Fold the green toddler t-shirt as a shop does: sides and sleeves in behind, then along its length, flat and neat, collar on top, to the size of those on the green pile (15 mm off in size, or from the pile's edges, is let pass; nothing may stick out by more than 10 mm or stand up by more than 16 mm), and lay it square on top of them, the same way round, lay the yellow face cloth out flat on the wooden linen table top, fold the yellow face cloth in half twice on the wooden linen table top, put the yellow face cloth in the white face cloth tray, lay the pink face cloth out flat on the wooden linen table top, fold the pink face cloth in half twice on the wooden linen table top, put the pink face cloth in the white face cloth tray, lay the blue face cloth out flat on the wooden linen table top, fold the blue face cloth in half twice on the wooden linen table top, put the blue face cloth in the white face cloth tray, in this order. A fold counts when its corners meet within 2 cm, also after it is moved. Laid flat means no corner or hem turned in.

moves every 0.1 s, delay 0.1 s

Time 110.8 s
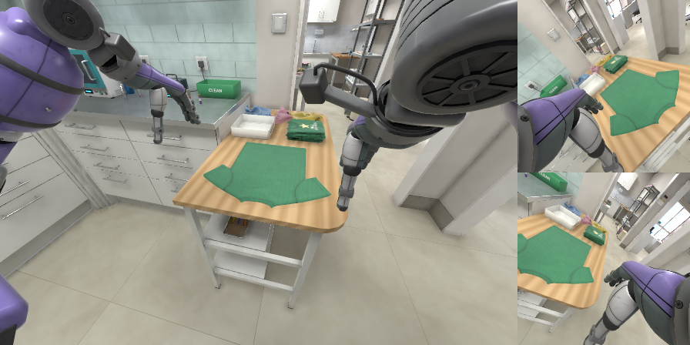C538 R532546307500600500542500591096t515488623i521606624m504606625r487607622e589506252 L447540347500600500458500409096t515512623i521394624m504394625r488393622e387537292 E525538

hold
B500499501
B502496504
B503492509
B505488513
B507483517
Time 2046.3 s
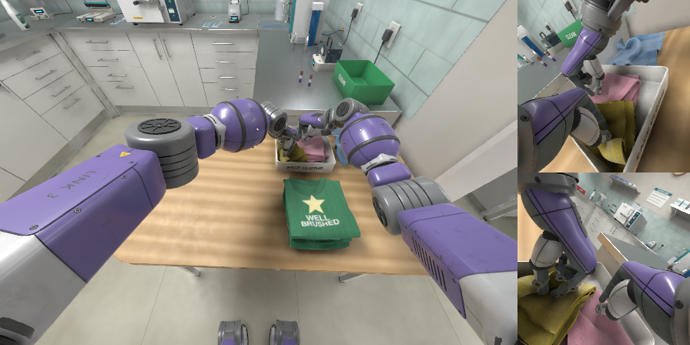C551 R538613385491599513443484581000t515537624i516556625m506544574r490540566e563571288 L522617368504599491443494418000t515462624i516444625m506456575r490460566e457549301 E500552

R500503500 Lt499501501
R500503500
R500503501
R500503501
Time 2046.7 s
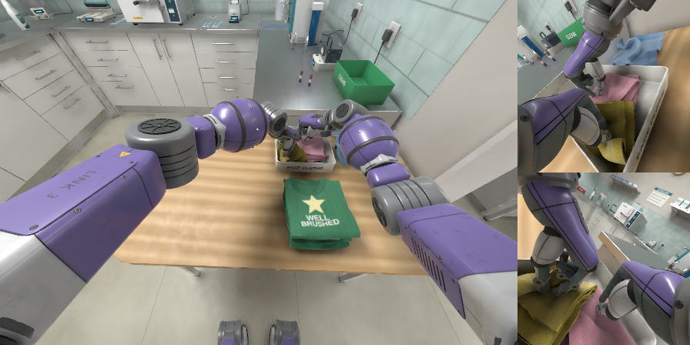C551 R538614385491599513444484581000t515537624i516556625m506544574r490540566e563571288 L522617368504599491443494418000t515462625i516443625m506456575r490460566e457549301 E500552

R500503501
R500503500 Li500500501
R499503500 Lt500501500
R499503500
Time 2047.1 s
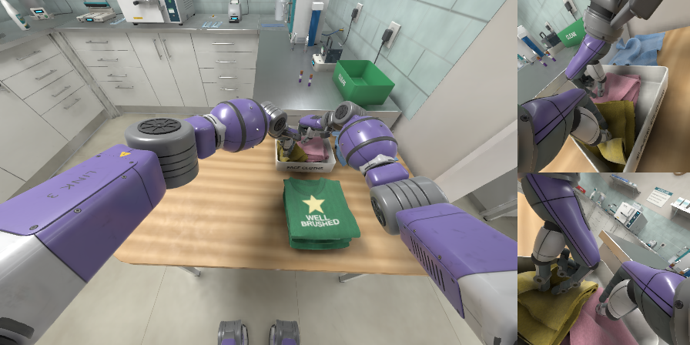C551 R538615385491599513443484581000t515537624i516556625m506544574r490540566e562571288 L522617368504599491443494418000t515462625i516443626m506456575r490460566e457549301 E500552

R500504500
R500504500 Lt499502500
R500503500
R500503500
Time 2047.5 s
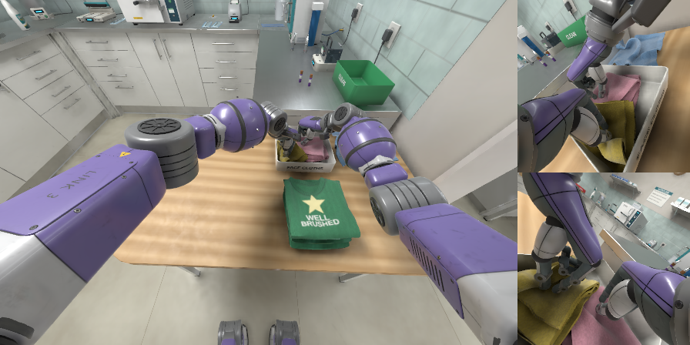C551 R538617385491599513444484581000t515537624i516556625m506544574r490540566e562571288 L522617368504599491443494418000t515462625i516444626m506456575r490460566e457549301 E500552

R500503500 Li499499499
R500504500
R500504500 Lt500501500
R500504500
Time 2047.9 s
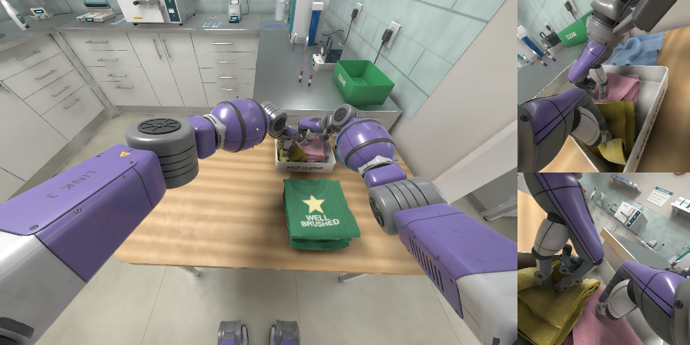C551 R538618385491599513443484581000t515538624i516556625m506544574r490540566e561571288 L522617368504599491443494418000t515463624i516444625m506456575r490460566e457549301 E500552

R500500500t499499501i500501500 L500500500
hold
Li499500500
hold
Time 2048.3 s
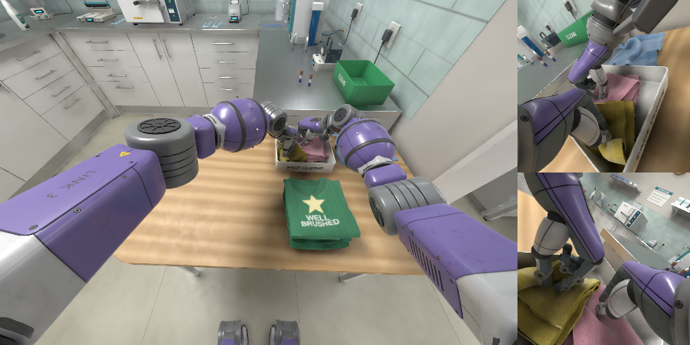C551 R538618385491599513443484581000t515538625i516556625m506544575r490540566e561571288 L522617368504599491443494418000t515463624i516443625m506456575r490460566e457548301 E500552

Li500501500
hold
R500501501 Lt500499500m500500499
R500501502t499498500
R500500503 Lm500500498r500500499
R500500503
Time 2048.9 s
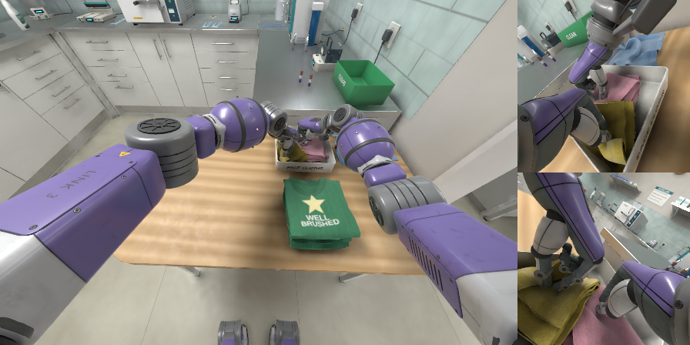C551 R538618386491599513443484581000t515538625i516556625m506544575r490540566e561571288 L522617368504599491443494418000t515462624i516444625m506456574r490460566e457548301 E500552

R500501503 Lt500499500
R500501503
hold
R500501503i499501501
